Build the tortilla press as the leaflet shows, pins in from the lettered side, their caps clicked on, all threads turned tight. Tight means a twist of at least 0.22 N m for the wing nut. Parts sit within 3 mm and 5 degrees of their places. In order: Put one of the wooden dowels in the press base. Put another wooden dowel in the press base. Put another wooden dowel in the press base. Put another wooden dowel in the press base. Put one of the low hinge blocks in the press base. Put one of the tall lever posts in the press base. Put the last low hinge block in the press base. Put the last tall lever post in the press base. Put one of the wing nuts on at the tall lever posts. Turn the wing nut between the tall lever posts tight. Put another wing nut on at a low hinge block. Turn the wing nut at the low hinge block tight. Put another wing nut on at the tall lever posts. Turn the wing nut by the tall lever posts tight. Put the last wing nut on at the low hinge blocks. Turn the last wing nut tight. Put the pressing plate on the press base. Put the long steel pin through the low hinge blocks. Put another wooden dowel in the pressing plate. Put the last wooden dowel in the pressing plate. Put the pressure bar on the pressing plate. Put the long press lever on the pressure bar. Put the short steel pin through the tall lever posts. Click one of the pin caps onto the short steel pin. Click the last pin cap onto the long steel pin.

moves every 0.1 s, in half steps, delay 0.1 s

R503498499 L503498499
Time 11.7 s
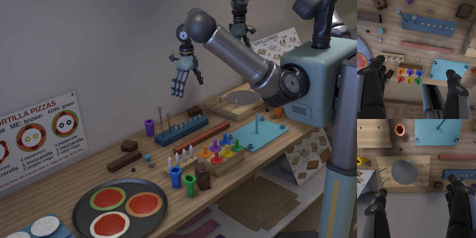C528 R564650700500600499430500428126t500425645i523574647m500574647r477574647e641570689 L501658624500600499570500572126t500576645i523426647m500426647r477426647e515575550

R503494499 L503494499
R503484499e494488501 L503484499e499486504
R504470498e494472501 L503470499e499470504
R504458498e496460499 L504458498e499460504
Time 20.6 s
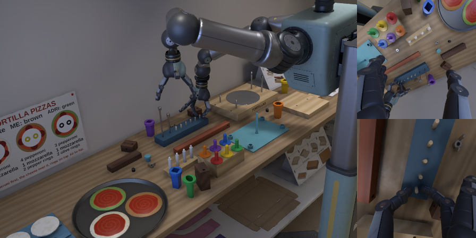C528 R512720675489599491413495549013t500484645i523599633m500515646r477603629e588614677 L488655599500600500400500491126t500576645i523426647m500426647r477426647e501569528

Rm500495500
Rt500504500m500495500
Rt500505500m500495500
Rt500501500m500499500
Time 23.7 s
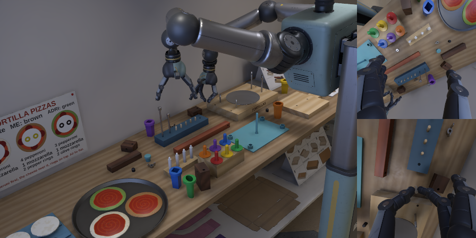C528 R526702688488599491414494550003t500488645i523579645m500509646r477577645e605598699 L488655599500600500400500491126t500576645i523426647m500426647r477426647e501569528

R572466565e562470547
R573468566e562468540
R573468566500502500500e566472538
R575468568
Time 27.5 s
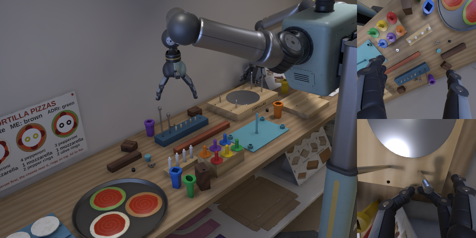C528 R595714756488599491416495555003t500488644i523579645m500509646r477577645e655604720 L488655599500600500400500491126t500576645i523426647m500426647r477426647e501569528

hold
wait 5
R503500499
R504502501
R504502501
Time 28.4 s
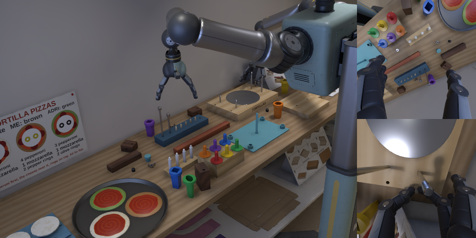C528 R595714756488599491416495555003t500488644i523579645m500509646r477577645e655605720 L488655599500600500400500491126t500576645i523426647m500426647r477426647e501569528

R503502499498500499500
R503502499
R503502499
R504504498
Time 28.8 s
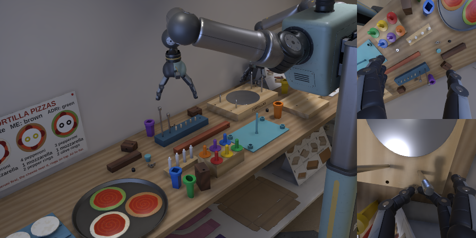C528 R596715757489599491416496555003t500488644i523579645m500509646r477577645e654605720 L488655599500600500400500491126t500576645i523426647m500426647r477426647e501569528

R502504497
R501502498
hold
hold
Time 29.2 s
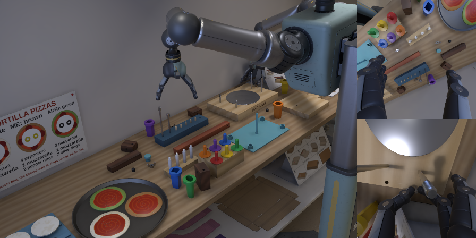C528 R596716756489599491416496555003t500488644i523579645m500509646r477577645e654606720 L488655599500600500400500491126t500576645i523426647m500426647r477426647e501569528

hold
R502502497
R502506497
R501508498
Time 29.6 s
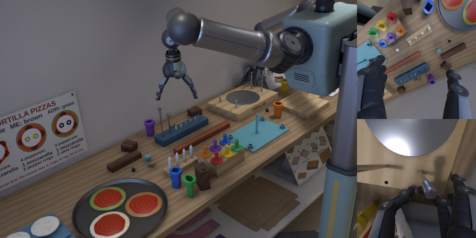C528 R596717756489599491416496555003t500488644i523579645m500509646r477577645e654606720 L488655599500600500400500491126t500576645i523426647m500426647r477426647e501569528

R501506498
hold
hold
hold
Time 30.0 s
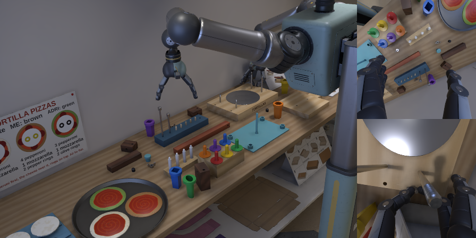C528 R596718756489599491416496555003t500488644i523579645m500509646r477577645e653607720 L488655599500600500400500491126t500576645i523426647m500426647r477426647e501569528

Rt500503499m500496499
Rt500500499m500499500
Rt500499500m500501500
Rt500499500
Rt500499500m500501499
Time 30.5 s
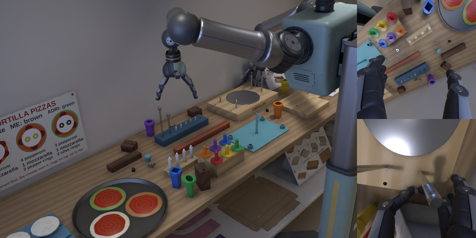C528 R596718756489599491416496555006t500487644i523579645m500511647r477577645e653607720 L488655599500600500400500491126t500576645i523426647m500426647r477426647e501569528

Rt500498500i500502499m500501499r500502499
Rt500495500m500504500
Rt500495500
Rt500497500
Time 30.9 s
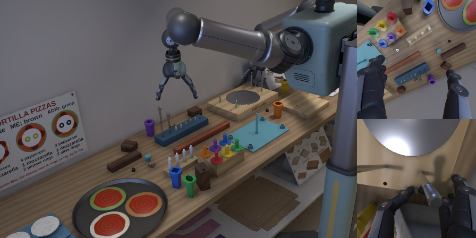C528 R596718756489599491416496555011t500485644i523580644m500513646r477579644e653607720 L488655599500600500400500491126t500576645i523426647m500426647r477426647e501569528

Rt500498500
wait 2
R501488498t500497500i500510494m500504500r500510495
R501474498i500514492r500516491
R501460498i500513491
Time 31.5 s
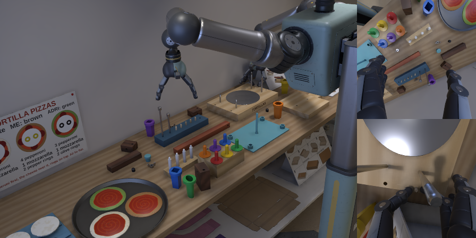C528 R596717756489599491416496555017t500481644i523586641m500516646r477584642e654606720 L488655599500600500400500491126t500576645i523426647m500426647r477426647e501569528

R502446497500502500500i500511492r500512492
R501424496500504500500i500504496r500509493
R497404493499504502500i500505496r500507494
R490396486499506502500e511446498
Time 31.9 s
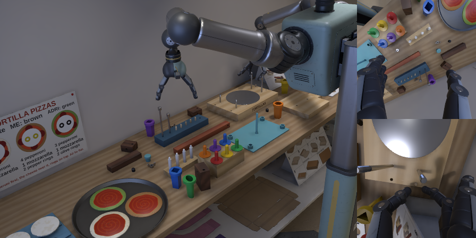C528 R595700756488599491418495556021t500480644i523596635m500519647r477600631e659598720 L488655599500600500400500491126t500576645i523426647m500426647r477426647e501569528

R481398475497506501500r500503498
R465414459497506501500i500504496
R448434445497506501500i500504496
R434458436497506501500
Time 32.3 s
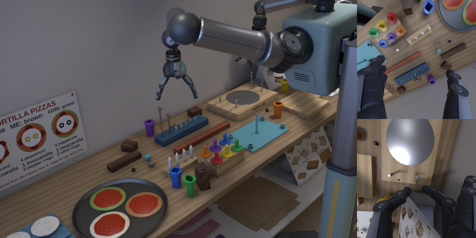C528 R590683750486599490420495560021t500480644i523599633m500519647r477603629e660589719 L488655599500600500400500491126t500576645i523426647m500426647r477426647e501569528

R427478429497506501500i500502498
R427498426499506502500e450498495
R427508426499506502500
R427514426499506502500i500503498
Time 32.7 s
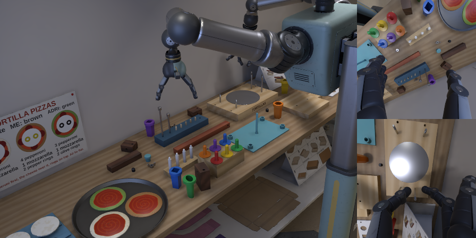C528 R573680735485598490423495564021t500480644i523597634m500519647r477603629e651588719 L488655599500600500400500491126t500576645i523426647m500426647r477426647e501569528

R425518425498506503500
R427522426498506503500i500504497
R428524427499506502500i500504496e434514484
R430526429499506502500
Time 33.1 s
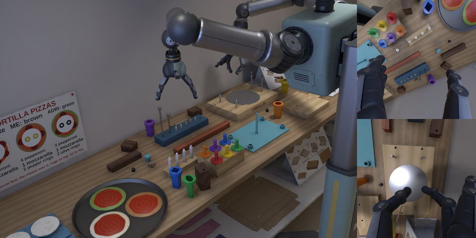C528 R557684719484598489426495567021t500480644i523600631m500519647r477603629e638592716 L488655599500600500400500491126t500576645i523426647m500426647r477426647e501569528

R429526430498506503500i500503497
R429528430498506503500i500503498
R430532429499506502500
R429532430501506503500i500503497e425526464
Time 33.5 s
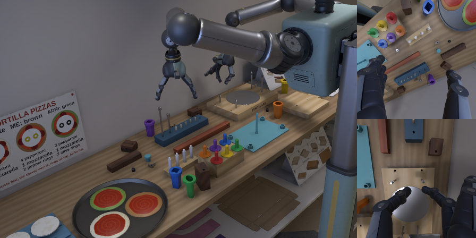C528 R540691703482598488429496571021t500480644i523601631m500519647r477603629e623598711 L488655599500600500400500491126t500576645i523426647m500426647r477426647e501569528

R431532431499506504500e428524461
R432534430498506503500i500501499e428530453
R432534432498506503500e427530448
R434538434499506502500
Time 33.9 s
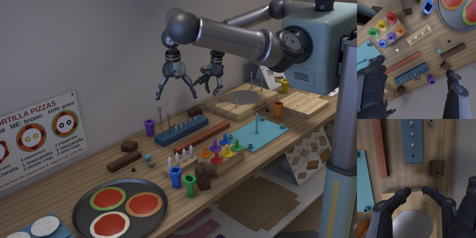C528 R523700686480597488433496574021t500480644i523603629m500519647r477603629e607604701 L488655599500600500400500491126t500576645i523426647m500426647r477426647e501569528

R434536434501506503500
R436542435501504503500
R443544442
R464538461
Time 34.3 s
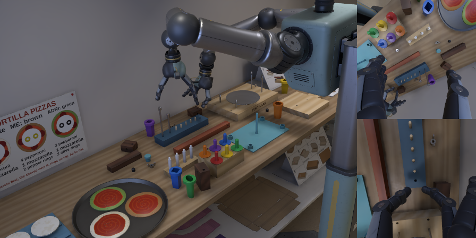C528 R510708674480597488436496576021t500480644i523603629m500519647r477603629e593612685 L488655599500600500400500491126t500576645i523426647m500426647r477426647e501569528

R483530482
R498518496
R506510499
R504502501
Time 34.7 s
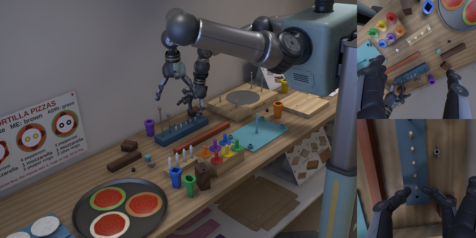C528 R505714670479597488436495576021t500480644i523603629m500519647r477603629e590615681 L488655599500600500400500491126t500576645i523426647m500426647r477426647e501569528

hold
L501498498500498500500
hold
R504498501
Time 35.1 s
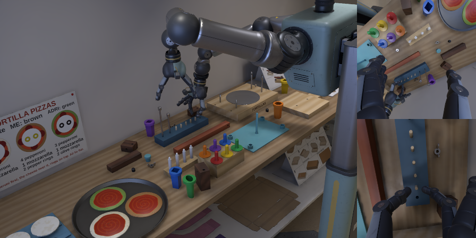C528 R505714670479597488436495576021t500480644i523603629m500519647r477603629e590615680 L488655599500600500400500490126t500576645i523426647m500426647r477426647e501569528

hold
hold
hold
hold
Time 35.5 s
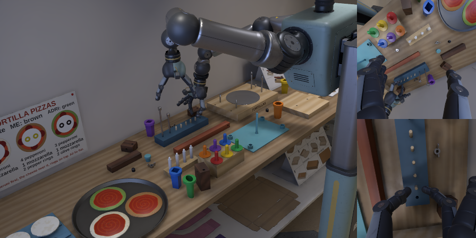C528 R505714670479597489436495576021t500480644i523603629m500519647r477603629e590615680 L488655599500600500400500490126t500576645i523426647m500426647r477426647e501569528

R504498501
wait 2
R507510500499500502500
R507522500
R506522499
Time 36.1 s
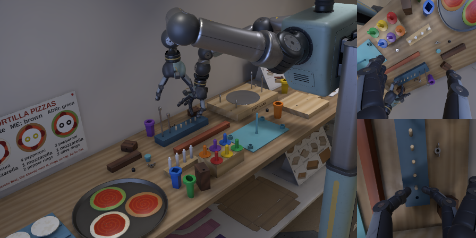C528 R506718670478597488436495576021t500480644i523603629m500519647r477603629e591617681 L488655599500600500400500490126t500576645i523426647m500426647r477426647e501569528

R504516498
R503510499
R504506501
hold
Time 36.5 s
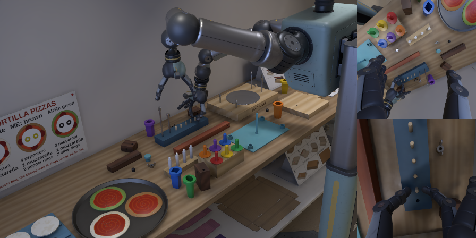C528 R506720670479597488436495576021t500480644i523603629m500519647r477603629e590619679 L488655599500600500400500490126t500576645i523426647m500426647r477426647e501569528

R504500501
L504498501
hold
Rt500500501
hold
Rt500499501
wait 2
Rt500504500m500497500
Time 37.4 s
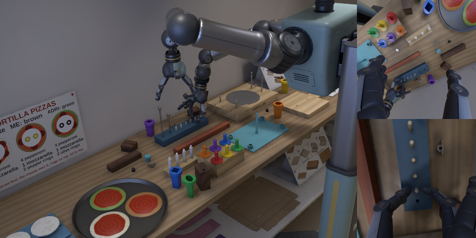C528 R506720670478597488436495576021t500480645i523603629m500519647r477603629e590619679 L488655599500600500400500490126t500576645i523426647m500426647r477426647e501569528

Rt500505500m500495500
Rt500505500
Rt500505500m500495500
Rt500505500m500495500
Rt500505500m500495500
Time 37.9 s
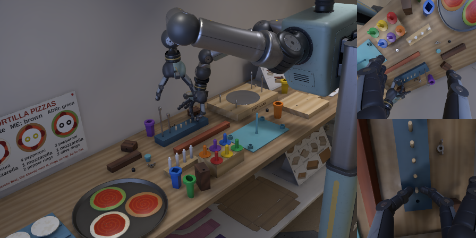C528 R506720670479597488436495576009t500486645i523603629m500512647r477603629e590619679 L488655599500600500400500490126t500576645i523426647m500426647r477426647e501569528

Rt500505500m500495500
Rt500501500m500499500
Rt500503498i500498501m500494497r500499501
Rt500506497i500494505m500489495r500496504
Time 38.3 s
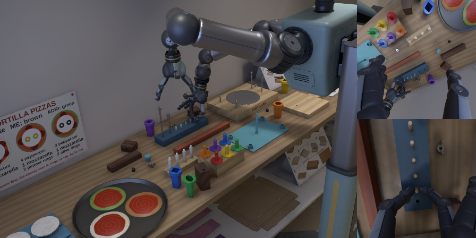C528 R506720670478597488436495576005t500488645i523603629m500511647r477603629e590619679 L488655599500600500400500490126t500576645i523426647m500426647r477426647e501569528

Ri500494505r500492506
Ri500494505r500493506
Ri500494505r500494505
Ri500493505r500493505
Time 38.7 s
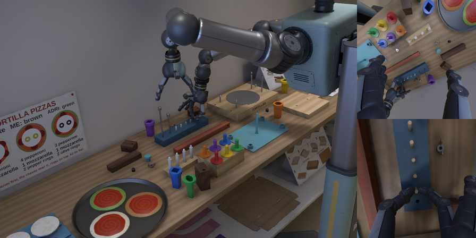C528 R506720670478597488436495576003t500489645i523595635m500509646r477595635e590619679 L488655599500600500400500490126t500576645i523426647m500426647r477426647e501569528

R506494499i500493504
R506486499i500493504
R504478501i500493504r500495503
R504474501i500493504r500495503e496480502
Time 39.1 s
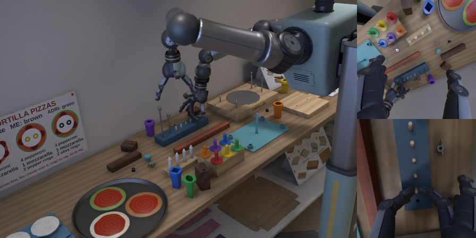C528 R506719670478597488436495576000t500489644i523587640m500507646r477589640e591618680 L488655599500600500400500490126t500576645i523426647m500426647r477426647e501569528

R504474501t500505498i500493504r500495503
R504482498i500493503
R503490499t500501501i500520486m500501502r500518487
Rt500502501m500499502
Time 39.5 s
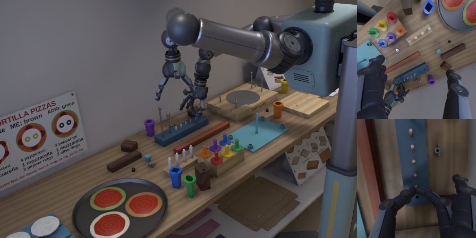C528 R506714670478597488436495576000t500491644i523580644m500505645r477585642e591615682 L488655599500600500400500490126t500576645i523426647m500426647r477426647e501569528

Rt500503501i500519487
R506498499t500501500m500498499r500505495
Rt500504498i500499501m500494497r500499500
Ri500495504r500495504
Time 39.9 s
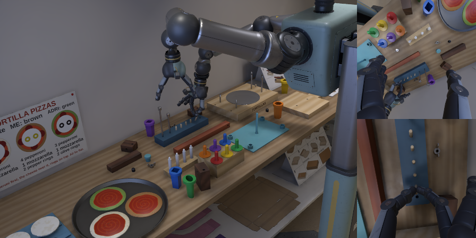C528 R506714670478597488436495576000t500491645i523602629m500506647r477601630e591615682 L488655599500600500400500490126t500576645i523426647m500426647r477426647e501569528

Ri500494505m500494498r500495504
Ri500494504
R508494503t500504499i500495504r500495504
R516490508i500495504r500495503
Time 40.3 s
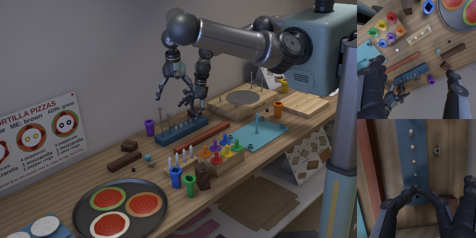C528 R506714670478597488436495576000t500492645i523595635m500506647r477597634e591614682 L488655599500600500400500490126t500576645i523426647m500426647r477426647e501569528

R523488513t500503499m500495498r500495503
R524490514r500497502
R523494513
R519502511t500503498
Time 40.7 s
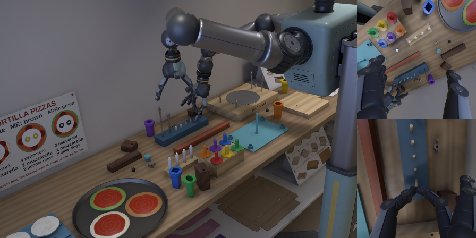C528 R510712673478597488436495576000t500492645i523591638m500506647r477591637e595613688 L488655599500600500400500490126t500576645i523426647m500426647r477426647e501569528

R514508507
R508514503
R504516501m500496498
R504516498
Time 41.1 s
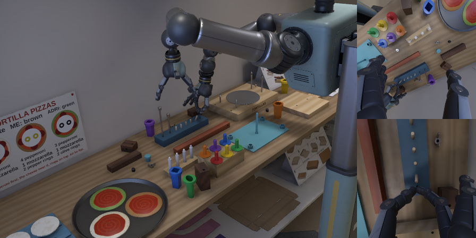C528 R512715674478597488436495576000t500491645i523591638m500505647r477591638e596615688 L488655599500600500400500490126t500576645i523426647m500426647r477426647e501569528

R503514499
R501510498t500503499
R499506497
R498502496
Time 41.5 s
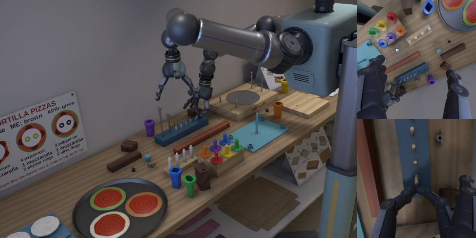C528 R511718674478597488436495576000t500491645i523591638m500506646r477591638e595617687 L488655599500600500400500490126t500576645i523426647m500426647r477426647e501569528

R496498495
R497498493
R497498493t500502498
R497498493t500504498m500494497
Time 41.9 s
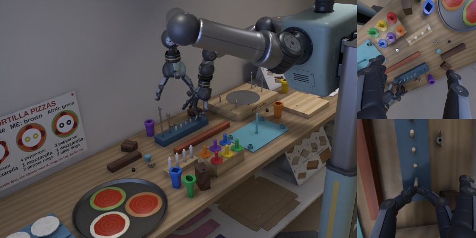C528 R510718673478597488436495576000t500491645i523591638m500506646r477591638e594617685 L488655599500600500400500490126t500576645i523426647m500426647r477426647e501569528

R498498496t500506497i500497501m500491496r500496503
R501498498i500495503m500491496r500494504
R504496501t500507497i500493504m500491496r500493504
R506492502t500507498i500493504r500493504
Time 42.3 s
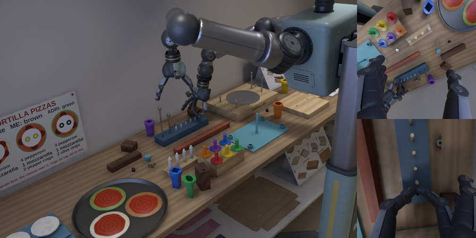C528 R509718672479597488436495576000t500491644i523588640m500505646r477587640e594617684 L488655599500600500400500490126t500576645i523426647m500426647r477426647e501569528

R506486502i500493504m500490496r500494503
R506478499t500504499i500494503m500495498r500494503
R503478499t500503499i500501499m500496499r500501499
R503482499i500506497m500496498r500506497
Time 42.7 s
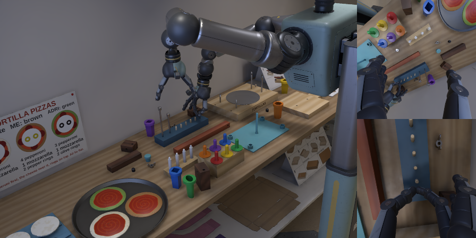C528 R509715672478597488436495576000t500492645i523580644m500505646r477580644e594615686 L488655599500600500400500490126t500576645i523426647m500426647r477426647e501569528

Rt500502498i500508496r500508496
R503494499i500507496m500496498r500507496
hold
Ri500503498r500503498
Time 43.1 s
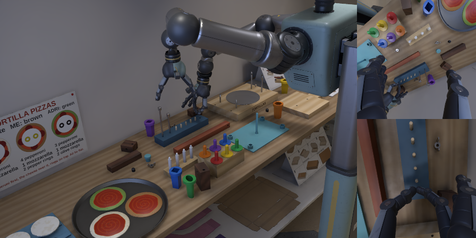C528 R509714672478597488436495576000t500491644i523589640m500505646r477588640e594615686 L488655599500600500400500490126t500576645i523426647m500426647r477426647e501569528

hold
hold
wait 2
R494488491t500501500i500502499m500498499r500502499
R486482485t500495500i500506496m500505500r500506496
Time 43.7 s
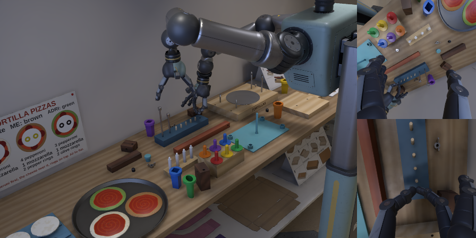C528 R508712671478597488436495576000t500491644i523591638m500506646r477591638e594614685 L488655599500600500400500490126t500576645i523426647m500426647r477426647e501569528

R486492485t500489500i500510492m500513500r500510492
R491508492t500487500i500510492m500514500r500510492
R499512494t500491501m500511501
R504506501m500505501r500504497
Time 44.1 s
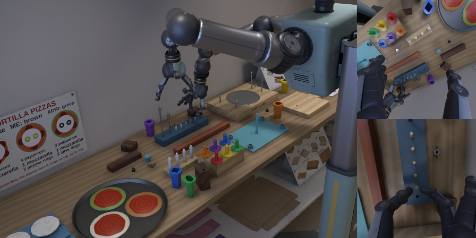C528 R505713669479597488436495576020t500480645i523601630m500518646r477601630e591615681 L488655599500600500400500490126t500576645i523426647m500426647r477426647e501569528

Rt500498500
R504500501
hold
Rt500501500m500499499
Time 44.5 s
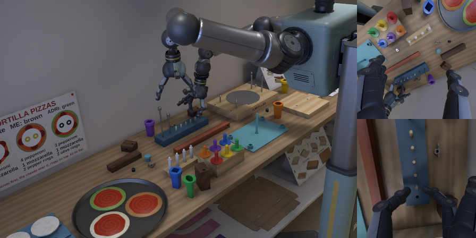C528 R506714670478597488436495576024t500478645i523602630m500520647r477603629e591616681 L488655599500600500400500490126t500576645i523426647m500426647r477426647e501569528

hold
Rm500499500
R504500501
R504510501
R504522501
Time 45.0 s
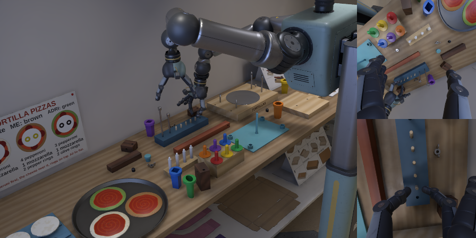C528 R506715670478597488436495576022t500479645i523602630m500519647r477603629e591616681 L488655599500600500400500490126t500576645i523426647m500426647r477426647e501569528

R504524501e494510484
R504518501
R503508499502498501500
R506506499
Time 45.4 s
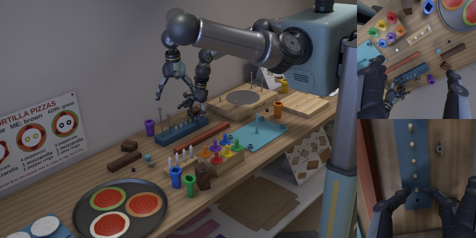C528 R506719670478597488436495576022t500479645i523602630m500519647r477603629e590618679 L488655599500600500400500490126t500576645i523426647m500426647r477426647e501569528

hold
R504500501
hold
hold
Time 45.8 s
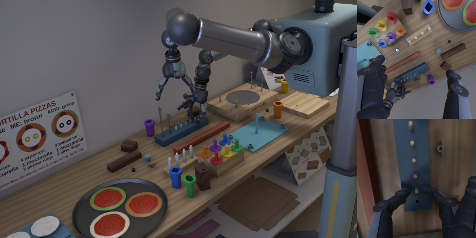C528 R506720670478597488435495576021t500480645i523602630m500519647r477603629e590618679 L488655599500600500400500490126t500576645i523426647m500426647r477426647e501569528

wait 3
Rt500503500m500496500
Rt500504500m500494500
Rt500504500
Rt500504500m500494500
Rt500504500m500494500
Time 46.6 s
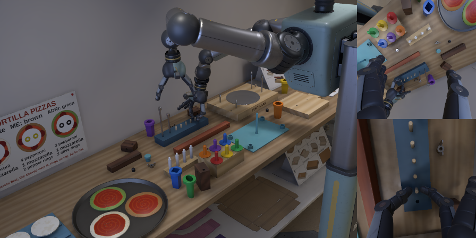C528 R506720670478597488435495576013t500483645i523602630m500514647r477603629e590618679 L488655599500600500400500490126t500576645i523426647m500426647r477426647e501569528

Rt500504500m500494499
Rt500504500m500494499
Rt500502500m500499500
Rt500502499i500499501m500495498r500499501
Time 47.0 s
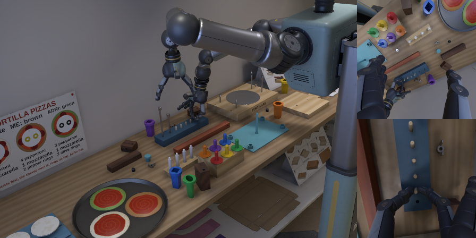C528 R506720670478597488435495576005t500486645i523602630m500509647r477603629e590618679 L488655599500600500400500490126t500576645i523426647m500426647r477426647e501569528

Rt500505498i500495504m500491496r500496504
Ri500494505m500490496r500493506
Rt500506498i500494505r500493506
Ri500494505m500491496r500494505
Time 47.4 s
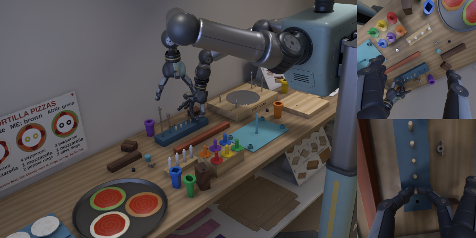C528 R506720670478597488435495576003t500487645i523598633m500508646r477598633e590618679 L488655599500600500400500490126t500576645i523426647m500426647r477426647e501569528

Ri500494505r500494505
R506494499i500493505r500495504
R506488499i500496503
R504480501
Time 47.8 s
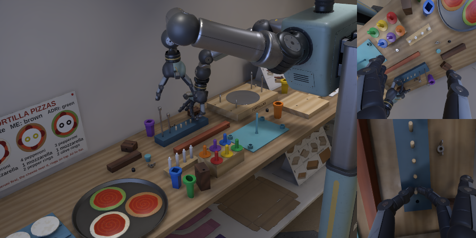C528 R506720670478597488435494576003t500487645i523591639m500508647r477592638e590618680 L488655599500600500400500490126t500576645i523426647m500426647r477426647e501569528

R504472501
R506474499
R504482498
R503490499
